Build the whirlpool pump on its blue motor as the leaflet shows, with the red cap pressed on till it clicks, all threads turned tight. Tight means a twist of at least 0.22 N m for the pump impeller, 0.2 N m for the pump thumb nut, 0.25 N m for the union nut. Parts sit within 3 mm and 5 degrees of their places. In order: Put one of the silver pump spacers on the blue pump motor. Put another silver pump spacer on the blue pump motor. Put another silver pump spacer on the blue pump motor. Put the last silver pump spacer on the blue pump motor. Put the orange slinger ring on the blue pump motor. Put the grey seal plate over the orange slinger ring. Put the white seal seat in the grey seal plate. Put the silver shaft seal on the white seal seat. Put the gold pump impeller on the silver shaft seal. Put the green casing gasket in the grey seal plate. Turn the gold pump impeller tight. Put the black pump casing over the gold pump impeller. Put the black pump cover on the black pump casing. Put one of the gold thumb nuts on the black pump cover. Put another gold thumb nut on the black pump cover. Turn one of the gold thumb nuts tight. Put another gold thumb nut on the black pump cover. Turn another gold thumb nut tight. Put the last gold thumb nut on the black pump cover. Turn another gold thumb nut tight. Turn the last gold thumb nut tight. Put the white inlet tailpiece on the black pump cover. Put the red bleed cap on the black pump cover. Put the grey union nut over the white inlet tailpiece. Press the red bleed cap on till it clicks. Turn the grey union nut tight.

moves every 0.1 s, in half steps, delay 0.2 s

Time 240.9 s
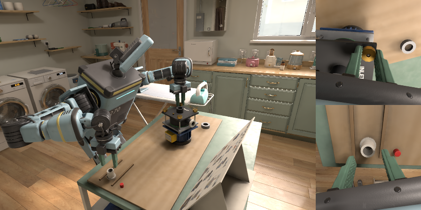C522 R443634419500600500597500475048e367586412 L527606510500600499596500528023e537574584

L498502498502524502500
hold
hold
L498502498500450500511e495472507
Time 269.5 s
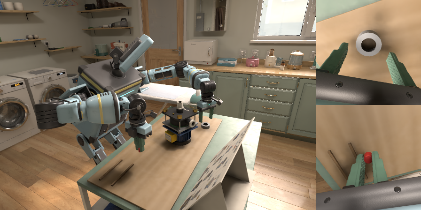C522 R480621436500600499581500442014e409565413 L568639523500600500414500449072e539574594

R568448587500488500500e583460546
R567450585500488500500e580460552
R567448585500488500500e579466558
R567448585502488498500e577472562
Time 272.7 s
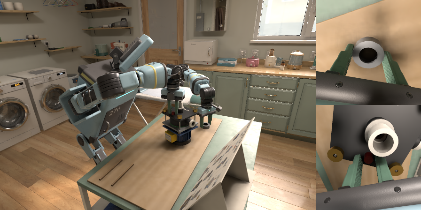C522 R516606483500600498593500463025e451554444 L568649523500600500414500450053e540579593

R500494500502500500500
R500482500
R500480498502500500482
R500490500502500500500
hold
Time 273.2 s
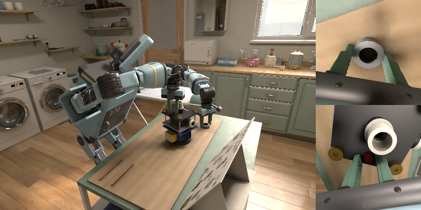C522 R516604483500600499593500463023e450553443 L568649523500600500414500450053e540579593

hold
R500502500
R500508500
R500516500
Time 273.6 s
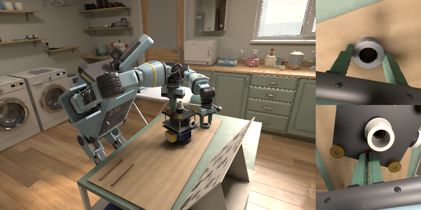C522 R516603483500600500593500463005e450553443 L568649523500600500414500450053e540579593

R500522500
R500534500
R500544500 L502502500
R500548498
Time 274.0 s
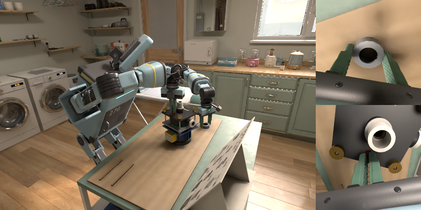C522 R516604483501600500593499463005e450554443 L568649523500600500414500450053e540579593

hold
R500540498
R500526498
R500512500
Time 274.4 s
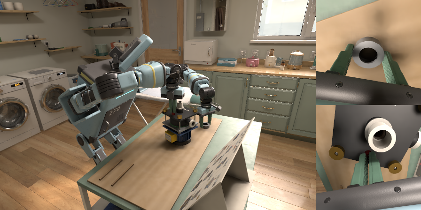C522 R516604483502600500593498463005e450554442 L568649523500600500414500450053e540579593

R500498500
R500494500500500502520e498492504
R500494500500500500500
R500496500
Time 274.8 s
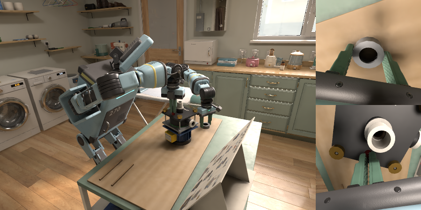C522 R516604483500600500593500463010e451554443 L568649523500600500414500450053e540579593

hold
R500506500
R500518500
R500522500500500500482
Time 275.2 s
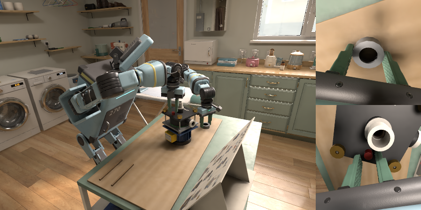C522 R516604483500600500593500463025e450553443 L568649523500600500414500450053e540579593

hold
hold
hold
hold
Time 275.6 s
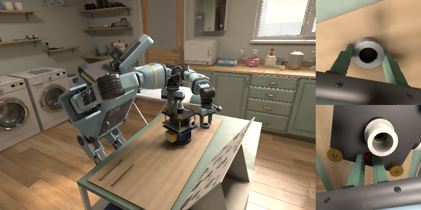C522 R516606483500600500593500463014e451555443 L568649523500600500414500450053e540579593

hold
R500498500
hold
hold
R500496500500500500511
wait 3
R500488498 L500488500500498500500
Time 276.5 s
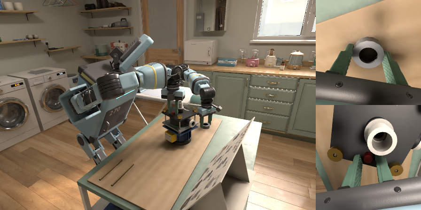C522 R516606483500600500593500463025e451554443 L568649523500600500413500450053e540579593

R496466498 L500466500500494500500
R479448492500500500503 L491438493500478500500e492460499
R452444479 L478414482500450500500
R424450468500500500504 L461400472500432500500
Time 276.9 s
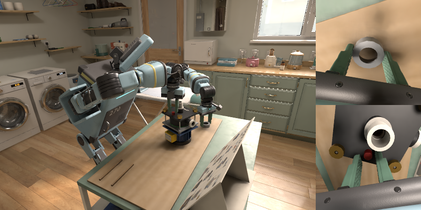C522 R515601482500600500593500463025e449552443 L568644523500600500416500446053e539575593

R405454460e414474449 L450400463500424500500
R397456457500500500504 L445402459500422498500
R397458457 L443402460500422498500e471436469
R414466463500500502504 L443402458500420500500e464434466
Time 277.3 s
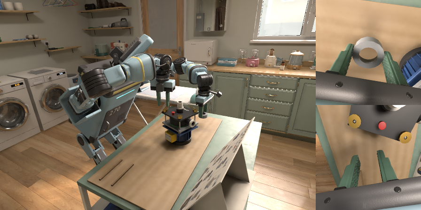C522 R498590475501600500593499463036e431546432 L559623516500600500454500411053e535563588

R439476474 L443402458500420500500e462440462
R464486486 L443404458498422500500e458444462
R485494494 L443404460498422500500e453446459
L439412456500422500500e449450455
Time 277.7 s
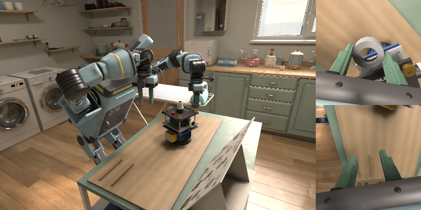C522 R481583468501600500593500463040e419546426 L547601507500600500512500401053e527549580

L432428451500426498500e455464450
L434460451500434498500e465484455
L441496456498444500500
L459522470498456500500
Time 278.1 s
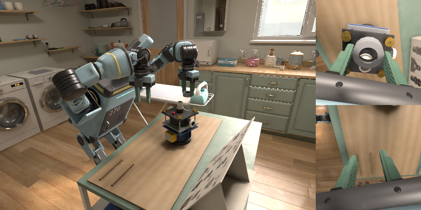C522 R480583467500600500593500463040e418546426 L532583497501600500564500423053e517541570

L478536486500468500500
L493532495500480500500
L500516498
L500504500
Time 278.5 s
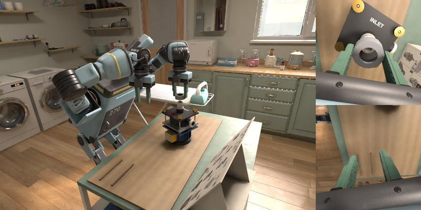C522 R480583467500600500593500463040e418546426 L525588491500600501584500446053e516542567

hold
hold
L500514500
L502526500500498502500
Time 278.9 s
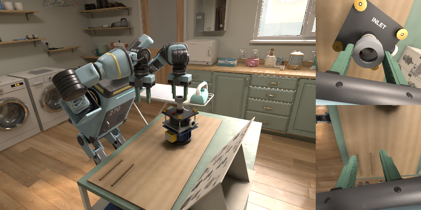C522 R480583467500600500593500463040e418546426 L525589491501600500585500447053e516542567

L502530500
L500526500500500500500
L500524500
L500524500e502502504
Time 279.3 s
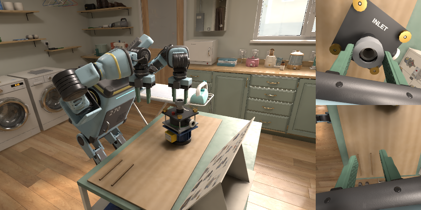C522 R480583467500600500593500463040e418546426 L525595491500600500585500448053e518544567

L500524500
L500518500
L500512500
hold
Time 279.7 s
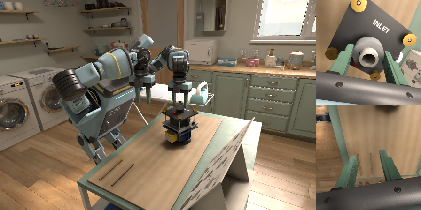C522 R480583467500600500593500463040e418546426 L525600491500600500585500448053e519545567

hold
L500502500500548500500
L500504500500594500500e514518503
L498504500500610502500
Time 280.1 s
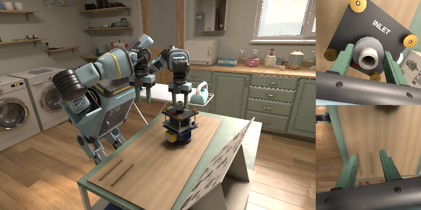C522 R480583467500600500593500463040e418546426 L525600491500600500577500436053e520546567

L498504500500612502500
L498504500500614502500e514522501
L498504500502614502500
L498504500502612502500
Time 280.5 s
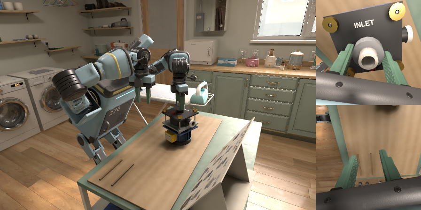C522 R480583467500600500593500463040e418546426 L525600491500600499504499400053e523551568

L498504500502612502500e512522497
L498504500502612502500
L498504500502612502500e508518495
L498504500502614500500
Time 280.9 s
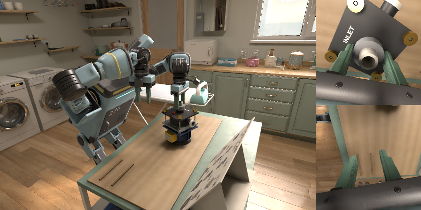C522 R480583467500600500593500463040e418546426 L525600491500600499428499431053e526555567

R500500500 L498504500502614500500
L498504500502614500500e506518495
L498504500502612500500
L498504500502612500500
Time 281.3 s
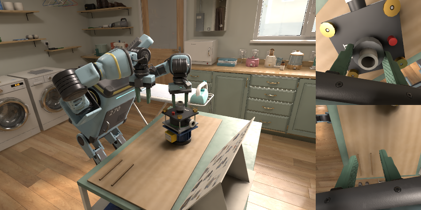C522 R480583467500600500593500463040e418546426 L525600491500600499400500509053e527559567

L498504500502612500500e504512496
L498504500502614502500
L498504500502614502500
L498504500502612502500e504514496
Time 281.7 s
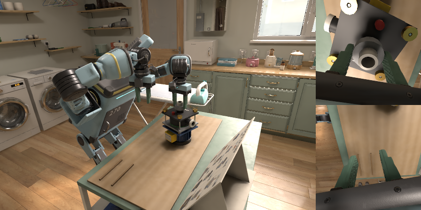C522 R480583467500600500593500463040e418546426 L525601491500600499441501580053e528563566

L498504500502612502500
L498504500504612502500
L498504500504612502500e501514494
L498504500502614500500
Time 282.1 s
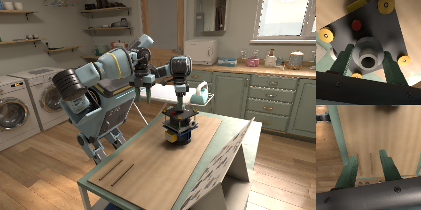C522 R480583467500600500593500463040e418546426 L525601491500600499521501598053e529566565

L498504500502612500500
L498504500502612500500e499506494
L498504500502604500500
L498504500502566500500
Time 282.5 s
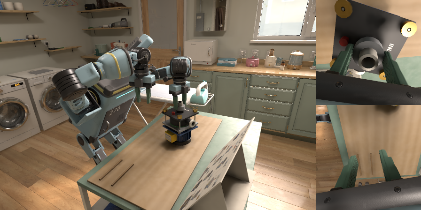C522 R480583467500600500593500463040e418546426 L525601491500600499587501549053e530568565

hold
hold
L498502500502502500500
hold
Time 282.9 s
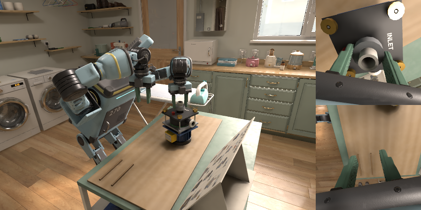C522 R480583467500600500593500463040e418546426 L525601491500600499598501522053e530569565

hold
L498504500502452498511e494476505
L498502500502402498500e491464507
L500500500500384498500
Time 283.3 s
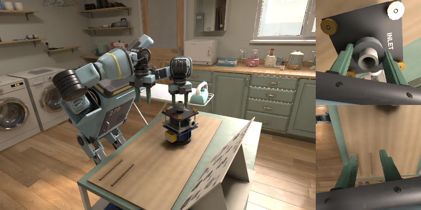C522 R480583467500600500593500463040e418546426 L525601491500600500594500535058e529567565

L502500500498384500500
L502500500500386500500e496486504
L500500500500386500500
L498498498500384498500e492480503
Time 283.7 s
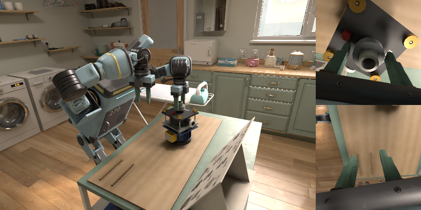C522 R480583467500600500593500463040e418546426 L525601491500600500533500594064e528563566

L500500500500384498500
L500498500500386498500e492480505
L500500500498386500500
L500500500500386500500e492482503
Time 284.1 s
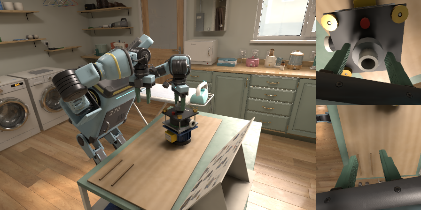C522 R480583467500600500593500463040e418546426 L525601491500600500448500586064e527559566

L500500500500386500500
L500500500500388498500
L500500500500394498500
L500500500498392500500
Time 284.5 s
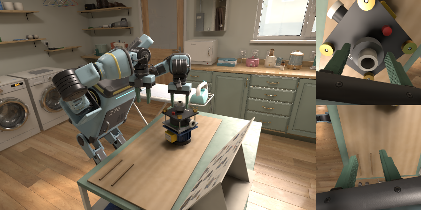C522 R480583467500600500593500463040e418546426 L525601491500600500401500516064e525556567

L500500500498388500500e492482503
L500500502500386500500
L500500500500384500500e486476501
L502500500500384498500
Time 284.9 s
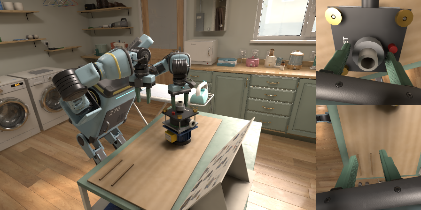C522 R480583467500600500593500463040e418546426 L525601491500600500422500437064e524553567

L500498500500386498500
L500500500498386498500e484476502
L500500500498386500500
L500500500498386500500e482474500
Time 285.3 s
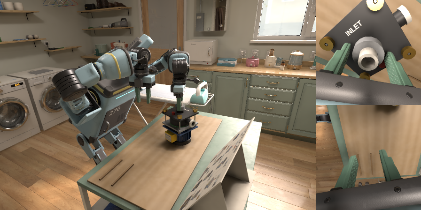C522 R480583467500600500593500463040e418546426 L525601491500600500499500400064e521547567

L500500500500384500500
L500500500500384498500e477474496
L500500500500390498481
L500498500500426500500
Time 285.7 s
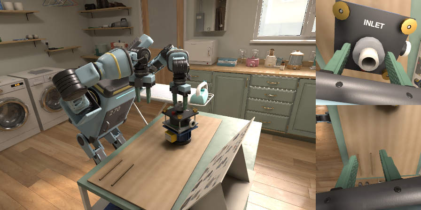C522 R480583467500600500593500463040e418546426 L525601491500600500577500436064e516542567

L500500500500476500500
L498500502500536500500e529532507
L500500502500588502500
L500502502500614502500
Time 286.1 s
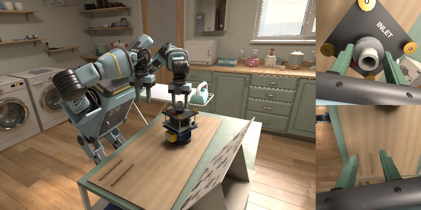C522 R480583467500600500593500463040e418546426 L525601491500600500588500453053e517543567

L500502502500620502500
L500502500502620502500e516524498
L500502500502618502500
L500502500502616502500
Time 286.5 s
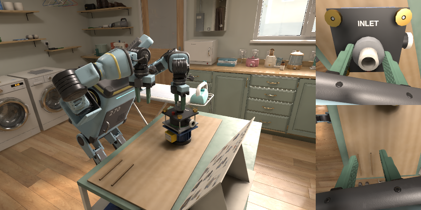C522 R480583467500600500593500463040e418546426 L525601491500600499519499402053e523550568

L500502500502616500500e510520497
L500502500502614500500
L500502500502608500500e506514495
L500502500502606500500e502506496
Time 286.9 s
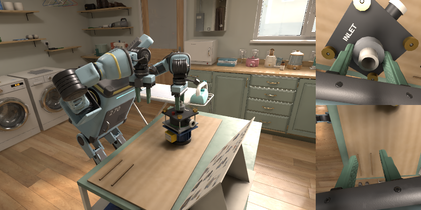C522 R480583467500600500593500463040e418546426 L525601491500600499437499423053e526555568

L500502500502612500500
L500502500502616500500e506516495
L500502500502618500500
L498502500502618500500
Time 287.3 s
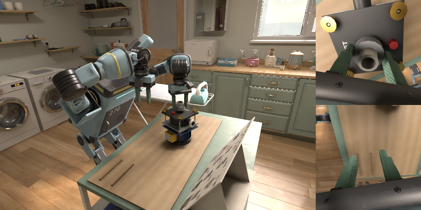C522 R480583467500600500593500463040e418546426 L525601491500600500400500496053e527558567

L498502500500618500500e506514495
L498502500500618502500
L498502500502618502500
L498502500502618502500e504514496
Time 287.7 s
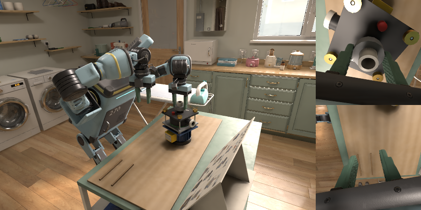C522 R480583467500600500593500463040e418546426 L525602491500600500435501576053e528562566

L498502500502618502500
L498502500502618502500
L498502500504618502500e499510494
L498502500504618500500
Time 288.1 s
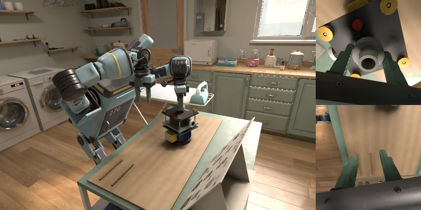C522 R480583467500600500593500463040e418546426 L525602491500600499519501598053e529566566

L498502500502618500500
L498500500502618500500e501512494
L498500500502620500500
L498500500502592500500
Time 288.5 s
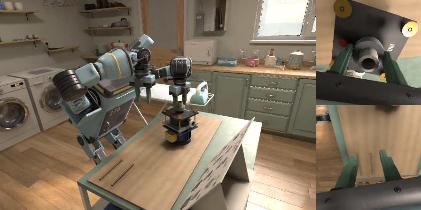C522 R480583467500600500593500463040e418546426 L525602491500600499588501547053e530568565

L498500500502544500500
hold
hold
L498500500500450498511e498490504
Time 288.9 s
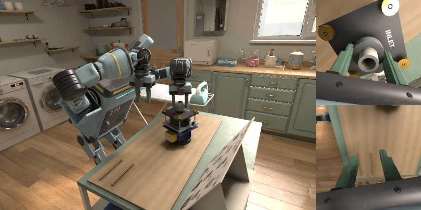C522 R480583467500600500593500463040e418546426 L525602491500600500600500506053e530570564

L498500500500402498500e497480506
L500500500500386500500e493466511
L502500500500384500500
L502498502500384498500e495480507
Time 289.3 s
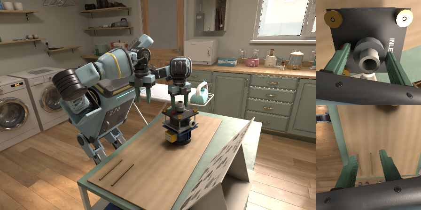C522 R480583467500600500593500463040e418546426 L525602491500600500580500560064e529566565

L500500500500386498500
L500500500498386498500e494480505
L500500500498386498500
L500498500500384500500e492480505
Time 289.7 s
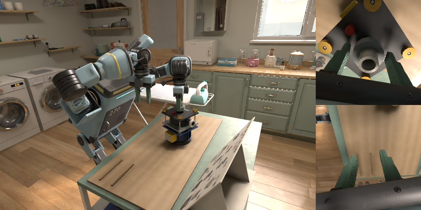C522 R480583467500600500593500463040e418546426 L525602491500600500505500600064e528561566

L500500500500384500500
L500500500500386500500
L500500500498386500500e492480505
L500500500500390498500
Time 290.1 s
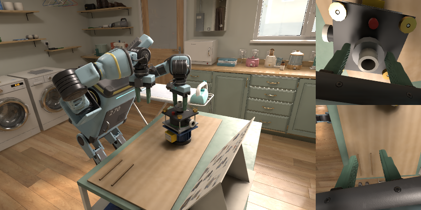C522 R480583467500600500593500463040e418546426 L525602491500600500426500567064e527558567

L500500500500394498500
L500500500500392500500
L500500500498388500500
L500500500498386498500e490480503
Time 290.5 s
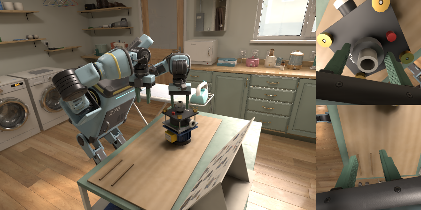C522 R480583467500600500593500463040e418546426 L525602491500600500400500490064e525555567

L500500502500384498500
L500498500500384500500e486478499
L500500500498386500500
L500500500498386498500e484474502
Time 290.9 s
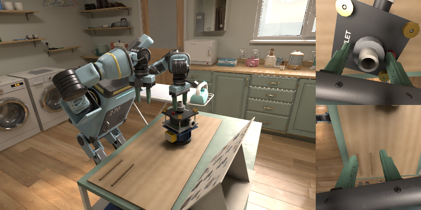C522 R480583467500600500593500463040e418546426 L525602491500600500444500417064e522550567

L500500500500386500500
L500498500500386500500e482476498
L500500500500384498500
L500500500500384498500e478474498
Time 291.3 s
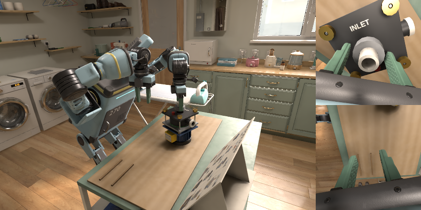C522 R480583467500600500593500463040e418546426 L525602491500600500528500404064e519545567

L500500500498390500481
L500498500498426500500
L500500500500476500500
L498502500500536500500e527530505
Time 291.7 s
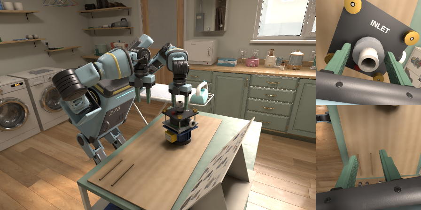C522 R480583467500600500593500463040e418546426 L525602491500600500586500449053e515541567

L500502500500586500500
L500502500500610502500
L500502500500616500500
L500502500502618500500
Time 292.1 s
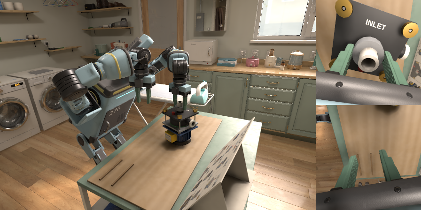C522 R480583467500600500593500463040e418546426 L525602491500600500550500413053e521547568

L500502500502616502500e514524499
L500502500502616502500
L500502500502616502500e510520497
L500502500502612500500
